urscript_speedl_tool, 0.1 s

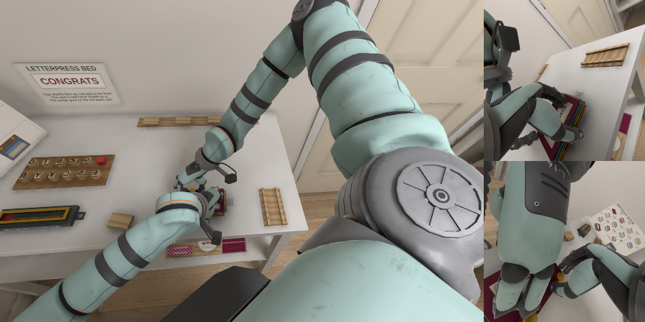R -115 548 315, -1 100 0, -97 0 -26, 27, tips 13 19 104, 18 59 105, 3 59 105. L -53 552 256, 0 100 2, -35 2 -94, 52, tips 13 -7 104, 18 -71 105, 4 -72 105. Base. Head -40 49. Camera 1415, 4 79 62, 100 -5 0

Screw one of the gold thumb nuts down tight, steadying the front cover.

speedl(in_tool([0.002, 0.000, -0.044, 0.00, 0.00, 0.00]), a=5) # right
rq_move(170) # right
set_thumb([0.000, 0.000, 0.000]) # right
set_index([0.000, 0.000, 0.000]) # right
set_middle([0.000, 0.000, 0.000]) # right
speedl(in_tool([0.000, 0.000, 0.000, 0.00, 0.00, 0.00]), a=5) # left
rq_move(84) # left
set_thumb([0.000, 0.000, 0.000]) # left
set_index([0.000, 0.000, 0.000]) # left
set_middle([0.000, 0.000, 0.000]) # left
set_base([0.000, 0.000, 0.00])
set_head([0.00, 0.00])
